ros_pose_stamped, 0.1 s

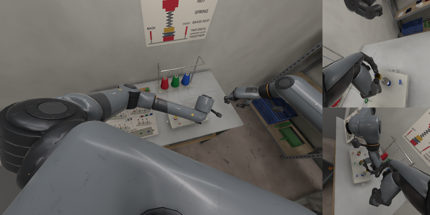R 531 -229 222, -1 0 -100, 15 99 -1, 19, tips 17 22 107, 26 71 109, 6 44 75, -13 40 66. L 525 -105 104, 1 -1 -100, -99 16 -1, 5, tips 17 -29 108, 25 -58 109, 6 -45 63, -13 -42 57. Base. Head 22 62. Camera 110 23 741, 44 17 -88, 37 -93 0
right_pose: {position: {x: 0.5306, y: -0.2292, z: 0.2220}, orientation: {x: -0.077, y: -0.997, z: 0.002, w: 0.003}}
right_gripper: {position: 0.0192}
right_thumb: {thumb_x: 0.0172, thumb_y: 0.0217, thumb_z: 0.1073}
right_index: {index_x: 0.0262, index_y: 0.0709, index_z: 0.1091}
right_middle: {middle_x: 0.0056, middle_y: 0.0439, middle_z: 0.0745}
right_ring: {ring_x: -0.0131, ring_y: 0.0403, ring_z: 0.0663}
left_pose: {position: {x: 0.5254, y: -0.1050, z: 0.1043}, orientation: {x: 0.648, y: -0.761, z: 0.005, w: 0.000}}
left_gripper: {position: 0.0054}
left_thumb: {thumb_x: 0.0166, thumb_y: -0.0295, thumb_z: 0.1079}
left_index: {index_x: 0.0249, index_y: -0.0578, index_z: 0.1091}
left_middle: {middle_x: 0.0056, middle_y: -0.0450, middle_z: 0.0632}
left_ring: {ring_x: -0.0135, ring_y: -0.0419, ring_z: 0.0567}
base: {forward: 0.0000, left: 0.0000, turn_left: 0.000}
head: {pan: 0.380, tilt: 1.083}

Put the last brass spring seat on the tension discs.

right_pose: {position: {x: 0.5307, y: -0.2287, z: 0.2220}, orientation: {x: -0.077, y: -0.997, z: 0.003, w: 0.003}}
right_thumb: {thumb_x: 0.0172, thumb_y: 0.0211, thumb_z: 0.1074}
right_index: {index_x: 0.0265, index_y: 0.0709, index_z: 0.1090}
right_middle: {middle_x: 0.0056, middle_y: 0.0439, middle_z: 0.0744}
right_ring: {ring_x: -0.0132, ring_y: 0.0405, ring_z: 0.0662}
left_pose: {position: {x: 0.5256, y: -0.1051, z: 0.1009}, orientation: {x: 0.648, y: -0.761, z: 0.005, w: 0.000}}
left_gripper: {position: 0.0000}
left_thumb: {thumb_x: 0.0181, thumb_y: -0.0356, thumb_z: 0.1057}
left_index: {index_x: 0.0250, index_y: -0.0520, index_z: 0.1062}
left_middle: {middle_x: 0.0056, middle_y: -0.0451, middle_z: 0.0633}
left_ring: {ring_x: -0.0134, ring_y: -0.0419, ring_z: 0.0566}
